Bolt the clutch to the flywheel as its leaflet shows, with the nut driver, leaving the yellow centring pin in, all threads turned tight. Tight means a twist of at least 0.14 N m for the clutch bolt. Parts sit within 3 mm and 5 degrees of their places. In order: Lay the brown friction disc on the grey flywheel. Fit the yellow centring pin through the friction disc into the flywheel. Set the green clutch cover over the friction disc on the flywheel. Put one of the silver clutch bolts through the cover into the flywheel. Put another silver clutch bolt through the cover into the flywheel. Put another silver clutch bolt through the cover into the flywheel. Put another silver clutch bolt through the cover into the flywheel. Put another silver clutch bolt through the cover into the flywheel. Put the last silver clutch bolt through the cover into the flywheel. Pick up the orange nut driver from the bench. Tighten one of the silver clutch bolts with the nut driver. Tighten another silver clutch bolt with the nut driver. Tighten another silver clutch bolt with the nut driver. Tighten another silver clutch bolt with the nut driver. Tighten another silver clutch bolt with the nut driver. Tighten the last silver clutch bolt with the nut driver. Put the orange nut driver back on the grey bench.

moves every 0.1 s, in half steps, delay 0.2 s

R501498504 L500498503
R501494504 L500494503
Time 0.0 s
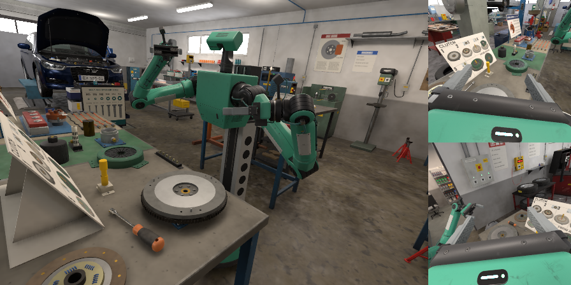C519 R447489497521507403402504479110e388557582 L513532415404515522525519595110e604590456

R500484503e500488500 L501482504e499486498
R500472503e501476502 L502468503e500470500
R501458504e501462502 L502458503e500458500
R502450506e500454497 L501450504e500454497
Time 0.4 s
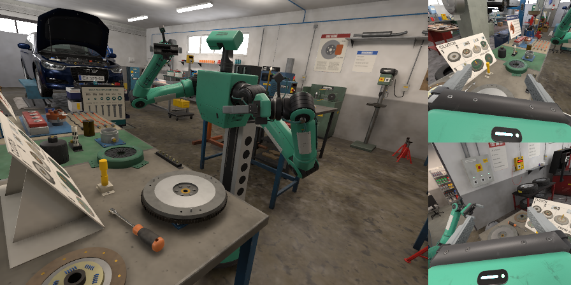C519 R447486497521507403402504479110e388554582 L513529415404515522525519595110e604587456

R501444504e499448496 L500444503e499450493
R500450503e500454497 L500448503e501452494
R500458503e500460500 L500456503e500458497
R501462504e501464502 L501460504e500462500
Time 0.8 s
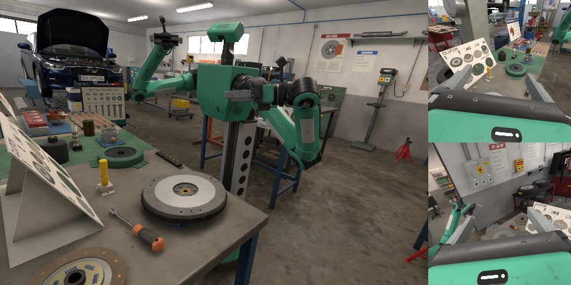C519 R447475497521507403402504479110e387543582 L513518415404515522525518595110e604576455

R501460504e501464502 L501460504e498462501
R501456504e502460499 L501456504e500458500
R501456504e502460499 L500456503e500456497
R501456504e500460500 L500456503e500458497
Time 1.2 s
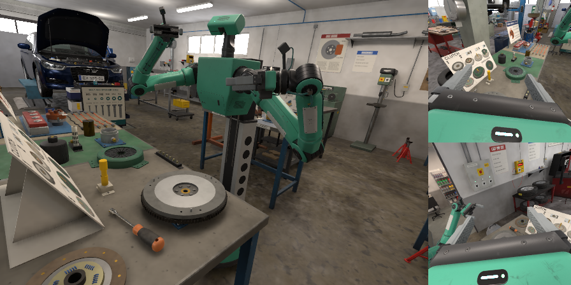C519 R447465497521507403402504479110e387534582 L513508415404515522525519595110e604568455

R501460504e500464500 L501460504e499460498
R500462503e501464502 L501460504e500462500
R501464504e501468502 L501464504e498464501
R501472504e502476506 L501472504e498468507
